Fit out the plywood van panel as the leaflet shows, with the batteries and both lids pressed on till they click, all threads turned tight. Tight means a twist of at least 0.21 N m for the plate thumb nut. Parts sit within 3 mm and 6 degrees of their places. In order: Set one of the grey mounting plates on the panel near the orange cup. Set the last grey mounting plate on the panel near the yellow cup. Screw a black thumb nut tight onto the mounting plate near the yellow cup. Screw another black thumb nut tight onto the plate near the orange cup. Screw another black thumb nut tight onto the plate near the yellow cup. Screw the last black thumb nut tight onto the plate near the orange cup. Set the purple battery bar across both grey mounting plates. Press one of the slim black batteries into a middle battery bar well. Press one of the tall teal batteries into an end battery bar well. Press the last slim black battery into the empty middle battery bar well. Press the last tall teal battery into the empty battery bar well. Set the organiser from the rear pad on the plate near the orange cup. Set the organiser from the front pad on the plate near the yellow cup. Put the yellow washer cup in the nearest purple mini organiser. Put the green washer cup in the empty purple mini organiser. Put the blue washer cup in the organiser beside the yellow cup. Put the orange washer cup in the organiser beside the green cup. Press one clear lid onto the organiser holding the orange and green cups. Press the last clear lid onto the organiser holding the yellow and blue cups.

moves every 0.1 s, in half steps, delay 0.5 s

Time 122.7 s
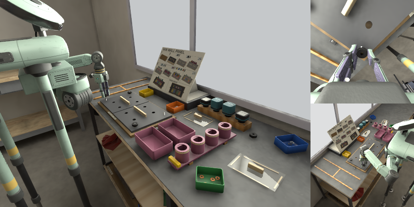C524 R406609540500600500471500404028e320560514

R500508500
R500510500
R500510500
R500510500
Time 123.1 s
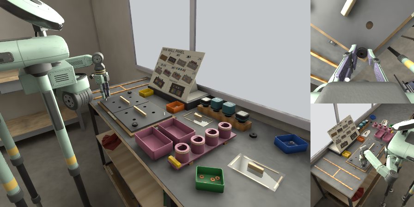C524 R406612540500600500471500404028e320561514

R500508500
hold
hold
R500500500500546500500
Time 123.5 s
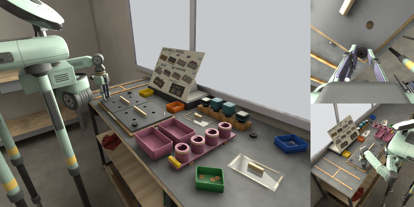C524 R406614540500600500471500404028e320562514

R500500500500592500500
R500500500500610500500e499522509
R500500500500612500500e500512504
R500500500500608500500e500500500
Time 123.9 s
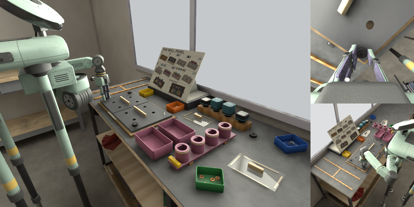C524 R406615540500600500471500404028e320563514

R500500500500608500500e501504502
R500500500500610500500e499496498
R500500500500608500500e501506502
R500500500500610500500e497502499
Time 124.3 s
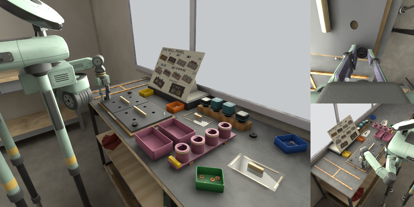C524 R406615540500600500413500451028e320568517

R500500500500610500500e501504502
R499500498500610500500e499498498
R499500498500608500500e498496496
R499500498500610500500e500492496
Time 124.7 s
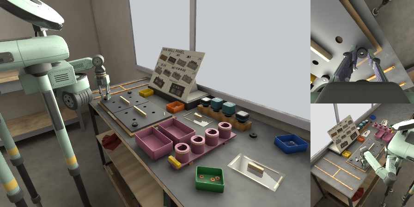C524 R406615540500600500405500530028e320568517

R499500498500608500500e502498499
R499500498500610500500e499498498
R499500498500612500500e501506502
R499500498500608500500e500502500
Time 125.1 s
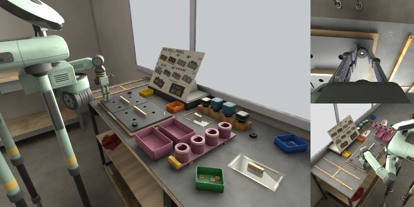C524 R406615540500600500458500591028e320568517

R499500498500608500500e500502500
R499500498501612502500e500496500
R497500499500610500500e503504501
R497500499500610500500e498498496
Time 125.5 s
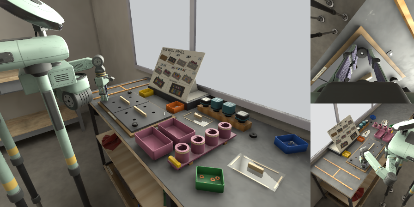C524 R406615540500600500539500592028e320568517

R497500499501608502500e501502502
R498500501501610502500e500496500
R498500501500610500500e503502501
R498500501500610500500e502498499
